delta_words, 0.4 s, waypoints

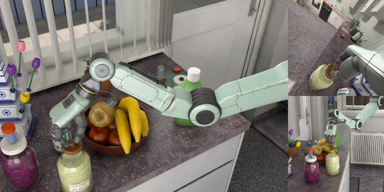R -214 753 706, -1 100 0, -89 -1 -46, 5, tips 21 39 148, 21 72 149, 9 54 76, -13 51 67. Base. Camera 993, 1 63 78, 100 -2 0

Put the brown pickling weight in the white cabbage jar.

R left 5 down 17 close 5t502514496i502488496m500500500r500500500 B500500500
